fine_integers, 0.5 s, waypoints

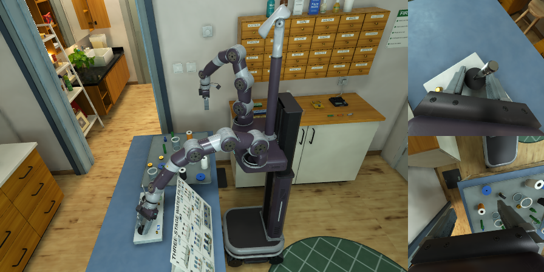R 300 -371 302, 0 0 -100, 0 100 0, 94. L 666 399 48, 41 48 -78, 76 -65 0, 47. Base. Camera 308 1108 1111, 1 -81 -59, -100 3 -6
29984,-37059,30167,4,31378,43,9400,66644,39886,4814,-24743,-11415,-8723,4717,0,0,0

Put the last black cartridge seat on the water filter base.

30023,-37041,30164,0,31377,40,9400,66537,39874,4655,-24726,-11436,-8693,6216,24,-25,6
